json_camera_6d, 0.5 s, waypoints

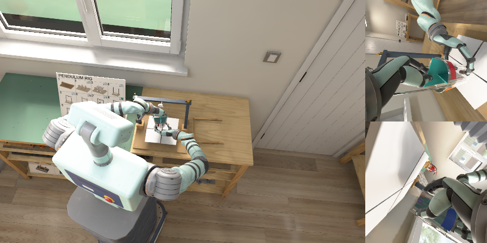R -125 25 1596, -36 -63 69, -93 25 -25, 56, tips 9 11 104, 20 77 105, 5 81 105. L -135 -46 1520, -1 4 100, -99 -13 -1, 0, tips 16 -41 102, 20 -49 107, 6 -47 107. Base. Camera 1486, 7 -53 -84
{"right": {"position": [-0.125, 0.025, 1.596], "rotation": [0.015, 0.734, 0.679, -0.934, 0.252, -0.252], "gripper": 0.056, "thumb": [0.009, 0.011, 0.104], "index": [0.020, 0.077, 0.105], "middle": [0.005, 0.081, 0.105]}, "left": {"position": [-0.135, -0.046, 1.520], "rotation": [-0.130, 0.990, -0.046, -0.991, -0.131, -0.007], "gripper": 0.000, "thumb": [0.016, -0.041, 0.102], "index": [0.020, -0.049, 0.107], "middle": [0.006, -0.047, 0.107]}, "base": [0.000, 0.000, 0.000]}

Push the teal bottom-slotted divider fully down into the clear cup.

{"right": {"position": [-0.126, 0.023, 1.597], "rotation": [0.024, 0.734, 0.679, -0.937, 0.253, -0.240], "gripper": 0.069, "thumb": [0.010, 0.002, 0.104], "index": [0.020, 0.085, 0.105], "middle": [0.005, 0.088, 0.105]}, "left": {"position": [-0.127, -0.045, 1.523], "rotation": [-0.134, 0.989, -0.060, -0.991, -0.135, -0.005], "gripper": 0.000, "thumb": [0.018, -0.069, 0.082], "index": [0.015, -0.025, 0.095], "middle": [0.003, -0.026, 0.094]}, "base": [0.000, 0.000, 0.000]}
